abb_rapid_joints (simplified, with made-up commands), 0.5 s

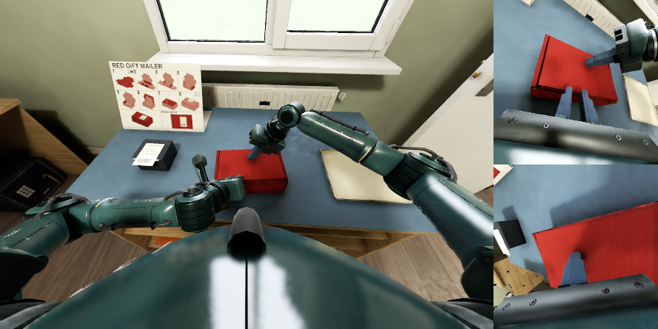R joints 62 26 -68 85 81 -69 49, 512 -19 97, 5 50 -86, 3 -86 -50, 0. L joints 44 34 -81 136 0 -86 94, 391 36 126, 75 -27 -60, -8 -94 32, 15. Torso joints 330. Base. Head 0 50. Camera 106 0 533, 64 0 -76, 0 -100 0
T_ROB_R: MoveAbsJ [61.9,26.4,-68.4,85.1,80.6,-69.4,49.5], v10, fine, tool0;
T_ROB_R: g_MoveTo 0.0;
T_ROB_L: MoveAbsJ [44.1,34.1,-80.5,135.8,0.4,-85.8,93.6], v10, fine, tool0;
T_ROB_L: g_MoveTo 15.5;
Set_torso [329.9];
Set_base [0.0,0.0,0.0];
Set_head [-0.1,49.9];

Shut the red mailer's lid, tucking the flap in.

T_ROB_R: MoveAbsJ [61.1,26.3,-68.9,84.7,80.1,-68.7,49.2], v20, fine, tool0;
T_ROB_R: g_MoveTo 0.3;
T_ROB_L: MoveAbsJ [61.2,65.2,-84.9,141.9,17.1,-68.7,50.9], v400, fine, tool0;
T_ROB_L: g_MoveTo 30.0;
Set_torso [328.6];
Set_base [-0.1,0.0,0.0];
Set_head [-0.2,49.9];
